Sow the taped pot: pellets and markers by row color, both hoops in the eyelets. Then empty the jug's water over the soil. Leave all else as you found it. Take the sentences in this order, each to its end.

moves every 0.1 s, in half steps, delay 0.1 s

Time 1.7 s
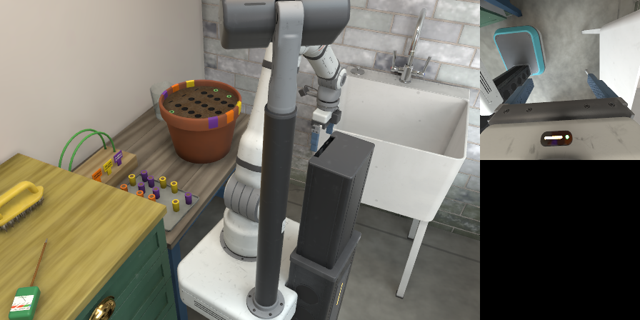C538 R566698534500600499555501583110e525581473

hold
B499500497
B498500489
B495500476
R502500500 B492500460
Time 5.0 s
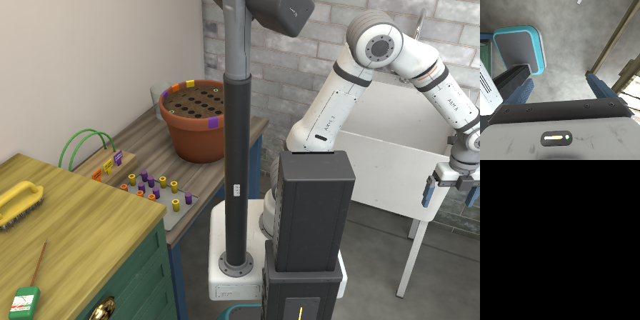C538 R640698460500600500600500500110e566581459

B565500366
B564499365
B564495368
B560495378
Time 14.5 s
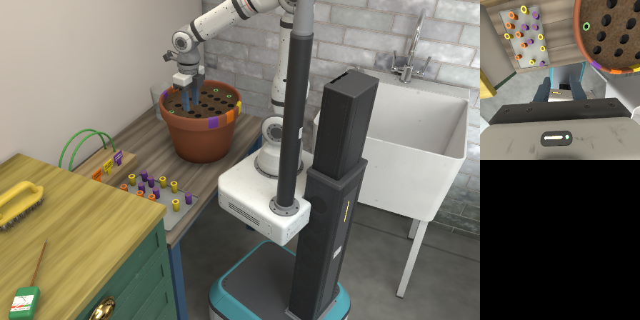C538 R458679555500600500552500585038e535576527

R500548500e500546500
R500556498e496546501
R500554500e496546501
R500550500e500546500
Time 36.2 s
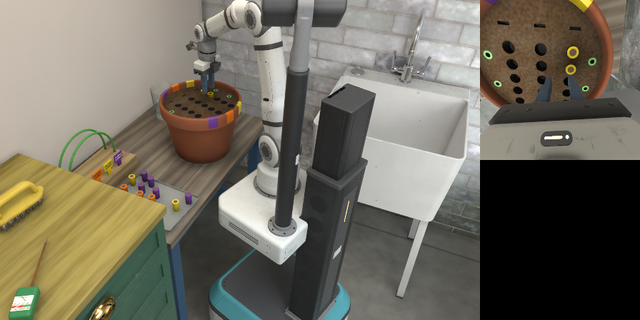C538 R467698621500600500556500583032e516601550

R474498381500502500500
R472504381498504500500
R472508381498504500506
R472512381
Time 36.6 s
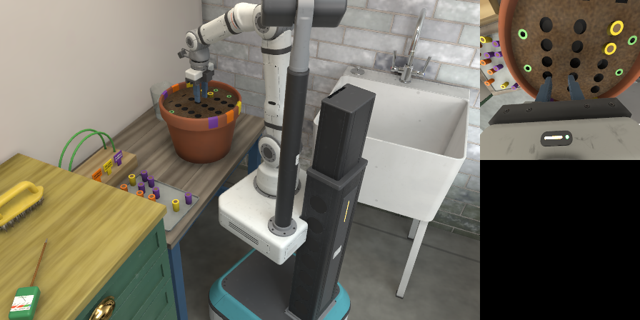C538 R462697597500600501557499582032e522598537

R474512381498502500500
R474512381498502500500
R472514381498502500500
R472516381498502500500
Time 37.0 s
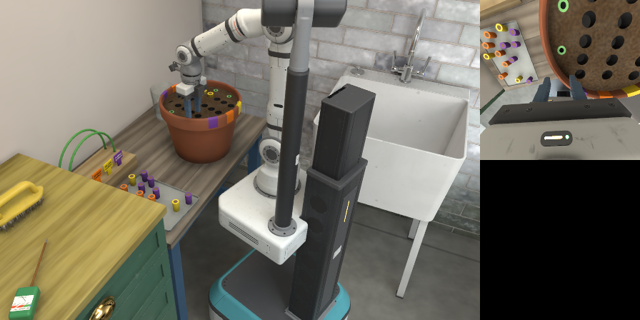C538 R457699573500600501559499581038e528597530

R472518383498502500500
R472524383498502500500
R473534385498504500500
R473548389
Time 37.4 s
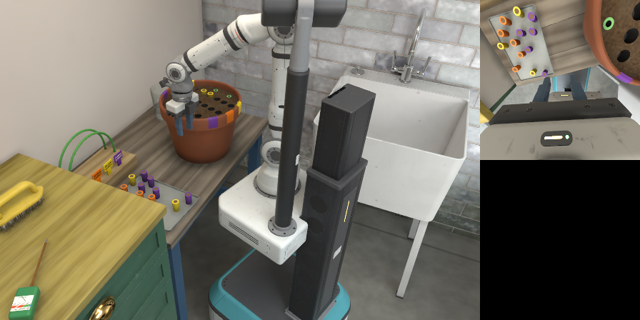C538 R451703549500600501560499580038e530597528

R475560397
R476574407498502500500
R480588418
R484602436
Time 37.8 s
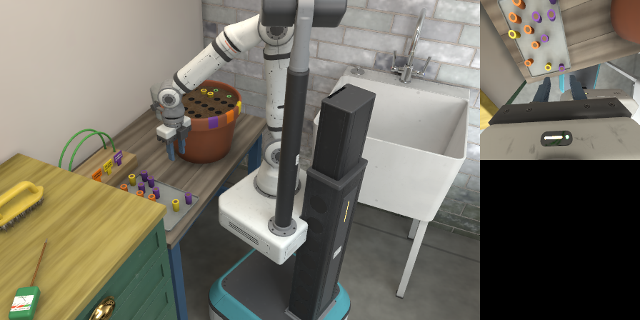C538 R447714528500600501561499579038e520598528

R487610453
R492612473
R496602484
R499574494
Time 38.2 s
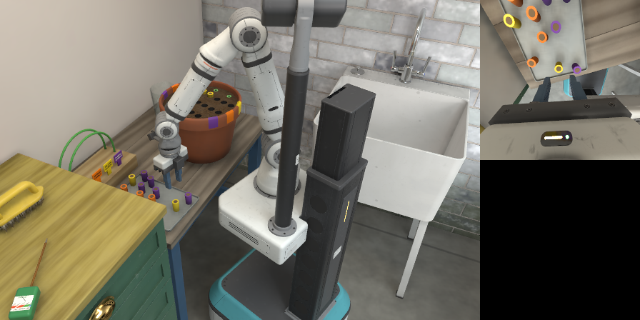C538 R444735518501600501561499579038e501602524

R500544498
R500520500
R498508500
hold
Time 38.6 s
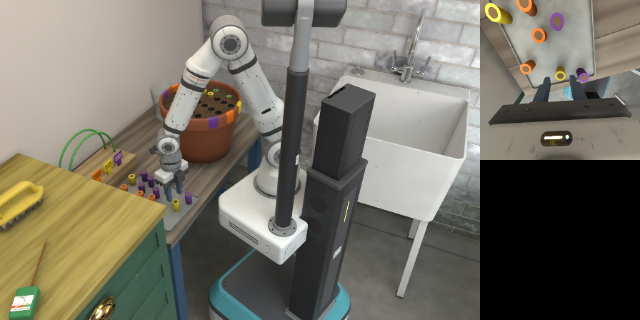C538 R444746517500600500561500579038e490606523

R500500500
hold
R500500500
hold
R500504500
R502510500
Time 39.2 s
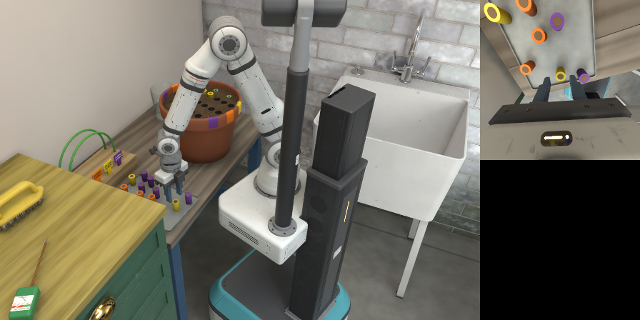C538 R444746517500600500561500579038e490606523

R502518500
R502526502
R502530502
R502524500
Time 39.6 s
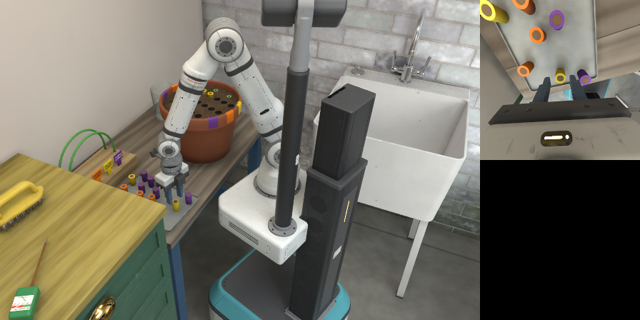C538 R444750517500600500561500579038e487608523

R500514500
R500506500
hold
hold
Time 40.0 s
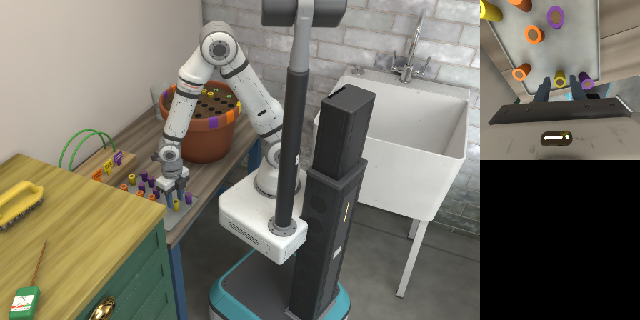C538 R445753518500600500561500579038e483610522

R500500500500502500475
hold
hold
hold
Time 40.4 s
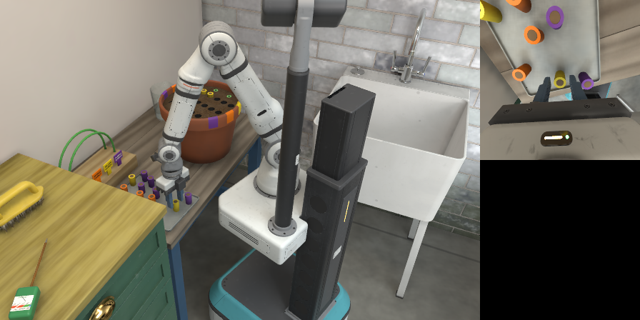C538 R444753518500600500562500578032e483610522

hold
hold
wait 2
R502486500
R502470500
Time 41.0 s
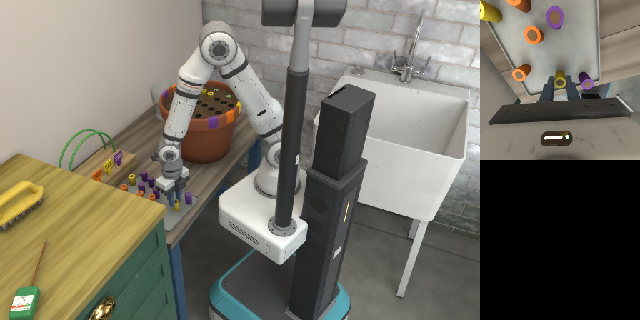C538 R445753518500600500562500578022e483610522

R502440500
R500418502
R503396506
R506386513
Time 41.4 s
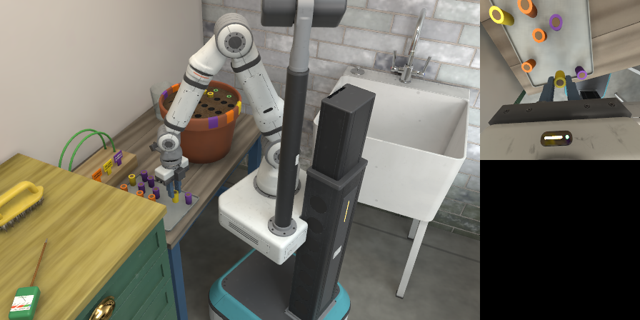C538 R445740518500600500562500578022e494604523

R508384527
R512390541
R516398554
R522404565
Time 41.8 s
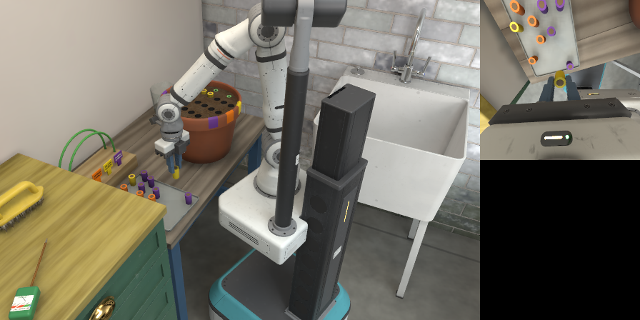C538 R446717524500600500562500578022e515598527

R524416579
R527426589
R529440599
R532448604
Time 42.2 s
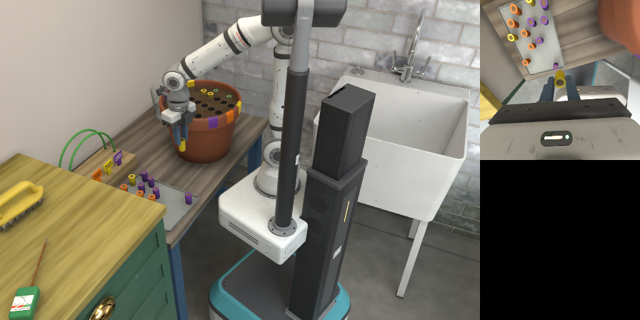C538 R451701540500600499562501578022e531597528

R532460608502502500500
R533466610
R533472612
R533474614
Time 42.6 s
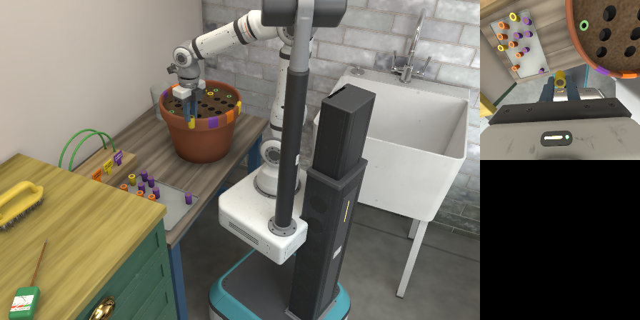C538 R458692561499600499563501578022e537597526

R533476614
R533476614
R533476616502502500500
R533480616
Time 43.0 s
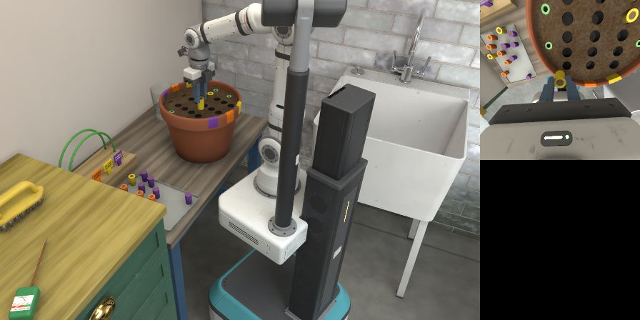C538 R465687584499600499563501578022e533597527

R534486618
R534496618
R533510616502502498500
R531526611
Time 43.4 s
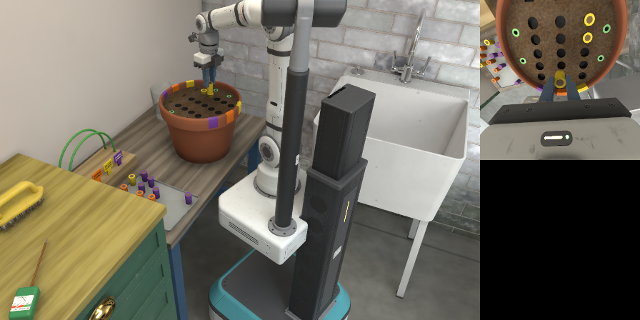C538 R472684607499600499564501577022e527597534

R525550589
R518568564
R509562533
R502542514
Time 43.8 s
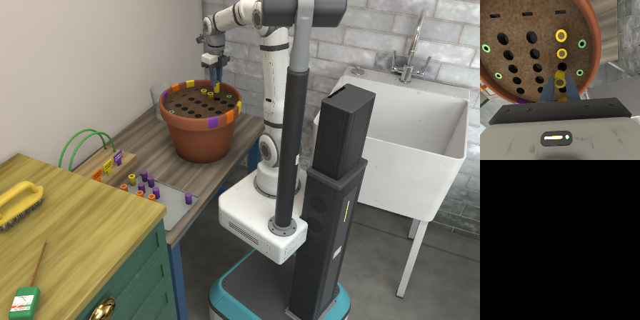C538 R476694623500600499564501577022e521599547

R500522502
hold
hold
R498500500
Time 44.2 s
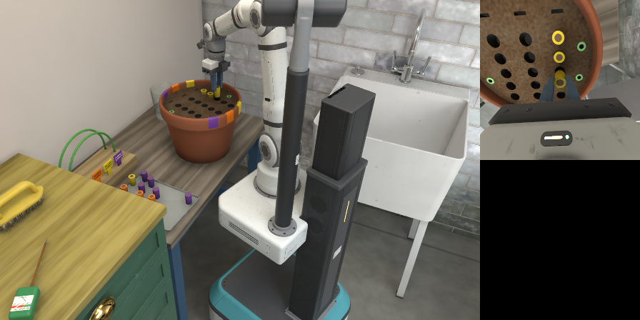C538 R476698623500600500564500577022e519600550

hold
hold
hold
R500506500
R500516500
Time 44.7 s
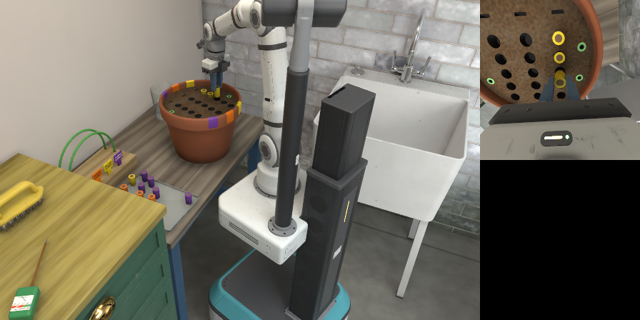C538 R476698623500600500564500577022e519600550

R500528500
R500534500
R500538500
R500538500
